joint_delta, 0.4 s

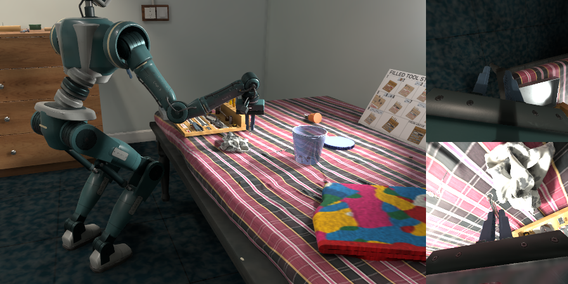R joints 13 33 42 84 33 -111 110, 375 -568 86, 25 16 -96, -56 83 -1, 9. L joints 56 68 -58 118 65 -82 85, 459 314 182, 34 0 -94, 60 -77 22, 28. Torso joints 199. Base. Camera -864 -1469 575, 70 63 -34, 67 -75 0

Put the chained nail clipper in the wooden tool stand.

R413591344553721528430492 B500500500
